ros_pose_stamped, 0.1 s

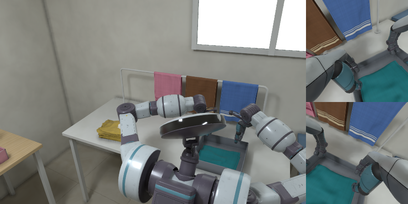R 760 -110 927, -22 16 -96, 98 0 -22, 32, tips 21 31 153, 30 84 155, 6 84 154. L 758 74 928, -22 -16 -96, -97 -1 23, 32, tips 21 -32 153, 30 -84 155, 6 -85 154. Base. Camera -554 -242 1816, 78 43 -44, 46 -88 -4
right_pose: {position: {x: 0.7598, y: -0.1099, z: 0.9271}, orientation: {x: -0.707, y: -0.694, z: 0.023, w: 0.133}}
right_gripper: {position: 0.0325}
right_thumb: {thumb_x: 0.0215, thumb_y: 0.0313, thumb_z: 0.1531}
right_index: {index_x: 0.0302, index_y: 0.0842, index_z: 0.1548}
right_middle: {middle_x: 0.0059, middle_y: 0.0842, middle_z: 0.1544}
left_pose: {position: {x: 0.7583, y: 0.0743, z: 0.9277}, orientation: {x: 0.711, y: -0.690, z: -0.027, w: 0.136}}
left_gripper: {position: 0.0323}
left_thumb: {thumb_x: 0.0210, thumb_y: -0.0319, thumb_z: 0.1534}
left_index: {index_x: 0.0298, index_y: -0.0844, index_z: 0.1549}
left_middle: {middle_x: 0.0058, middle_y: -0.0848, middle_z: 0.1544}
base: {forward: 0.0000, left: 0.0000, turn_left: 0.000}

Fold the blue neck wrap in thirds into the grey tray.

right_pose: {position: {x: 0.7615, y: -0.1100, z: 0.9475}, orientation: {x: -0.707, y: -0.692, z: 0.032, w: 0.142}}
right_gripper: {position: 0.0328}
right_thumb: {thumb_x: 0.0214, thumb_y: 0.0319, thumb_z: 0.1532}
right_index: {index_x: 0.0302, index_y: 0.0841, index_z: 0.1546}
right_middle: {middle_x: 0.0058, middle_y: 0.0847, middle_z: 0.1544}
left_pose: {position: {x: 0.7602, y: 0.0742, z: 0.9470}, orientation: {x: 0.710, y: -0.688, z: -0.033, w: 0.143}}
left_gripper: {position: 0.0326}
left_thumb: {thumb_x: 0.0210, thumb_y: -0.0320, thumb_z: 0.1534}
left_index: {index_x: 0.0298, index_y: -0.0836, index_z: 0.1550}
left_middle: {middle_x: 0.0058, middle_y: -0.0845, middle_z: 0.1546}
